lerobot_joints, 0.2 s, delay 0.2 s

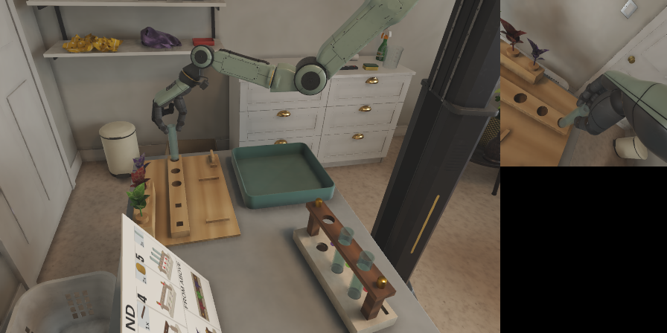R joints 4 32 70 14 -68 -23, 780 16 164, 0 0 -100, 95 30 0, 21, tips 19 34 148, 31 74 150, 8 74 149, -13 48 75. Torso joints 767. Base. Camera 459 975 671, 4 -83 -56, -100 -7 3
{"j1.pos": 3.9, "j2.pos": 32.1, "j3.pos": 70.3, "j4.pos": 13.8, "j5.pos": -67.7, "j6.pos": -22.6, "grip.pos": 18, "thumb_x.pos": 19.3, "thumb_y.pos": 33.6, "thumb_z.pos": 148.5, "index_x.pos": 31.0, "index_y.pos": 74.0, "index_z.pos": 150.3, "middle_x.pos": 8.4, "middle_y.pos": 73.7, "middle_z.pos": 149.4, "ring_x.pos": -13.3, "ring_y.pos": 48.3, "ring_z.pos": 74.6, "t1.pos": 766.6, "forward.pos": 0.0, "left.pos": 0.0, "turn_left.pos": 0.0}

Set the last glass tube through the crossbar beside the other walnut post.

{"j1.pos": 1.5, "j2.pos": 28.1, "j3.pos": 85.9, "j4.pos": 13.0, "j5.pos": -79.2, "j6.pos": -20.2, "grip.pos": 5, "thumb_x.pos": 22.2, "thumb_y.pos": 61.7, "thumb_z.pos": 139.4, "index_x.pos": 28.5, "index_y.pos": 59.4, "index_z.pos": 145.2, "middle_x.pos": 7.4, "middle_y.pos": 61.9, "middle_z.pos": 144.2, "ring_x.pos": -13.3, "ring_y.pos": 49.3, "ring_z.pos": 70.7, "t1.pos": 766.6, "forward.pos": -0.1, "left.pos": 0.0, "turn_left.pos": 0.0}
